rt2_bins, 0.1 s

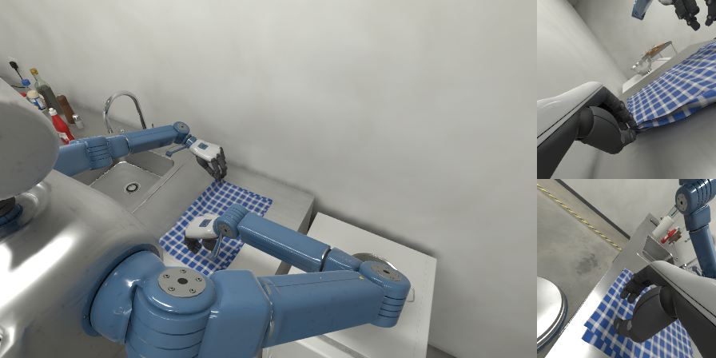R 410 -2 170, 1 1 -100, 0 100 1, 47, tips 21 32 177, 33 100 178, 9 101 178, -14 57 94, -31 55 85. L 806 201 105, -1 -43 -90, 0 90 -43, 0, tips 22 -54 176, 34 -74 178, 10 -75 177, -14 -60 83, -31 -57 76. Camera -10 -437 1149, 63 29 -72, 45 -89 3

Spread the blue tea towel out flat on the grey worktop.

0 128 128 128 128 128 128 168 128 128 128 128 128 128 128 128 128 128 128 128 128 128 128 128 128 128 128 128 128 197 128 130 128 128 126 128 128 125 128 128 128 127 128 128 128
